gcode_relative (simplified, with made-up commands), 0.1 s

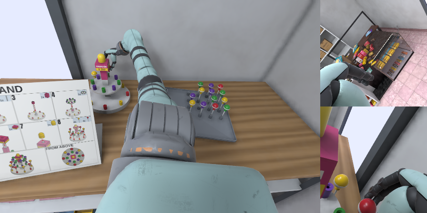R 334 -777 130, 25 18 -95, 88 -46 15, 21, tips 13 21 105, 20 54 106, 5 55 106. L 416 291 456, 1 0 -100, -100 0 -1, 81, tips 13 10 103, 18 -89 104, 3 -90 105. Base. Head -85 44. Camera 44 -84 563, 0 -72 -69, -99 -9 9

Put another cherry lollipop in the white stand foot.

T1 G91 G1 X-0.1 Y-0.6 Z-2.4 A0.0 B0.0 C0.0 S6.3
